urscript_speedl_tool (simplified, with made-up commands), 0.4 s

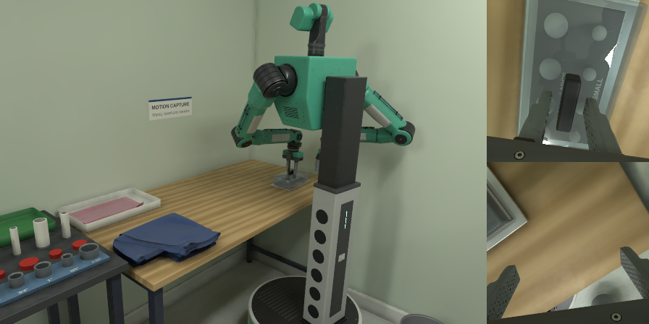R 488 607 2044, -6 99 14, 90 0 43, 110. L 293 625 2021, 0 100 0, 76 0 -65, 36. Base. Camera 702, 1 27 96, 100 -3 0

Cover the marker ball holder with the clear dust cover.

right: speedl(in_tool([0.012, -0.001, -0.037, -0.02, -0.04, 0.16]), a=5)
right: rq_move(1)
left: speedl(in_tool([-0.012, -0.001, -0.100, 0.00, 0.00, -0.01]), a=5)
left: rq_move(144)
set_base([0.000, 0.000, 0.000])
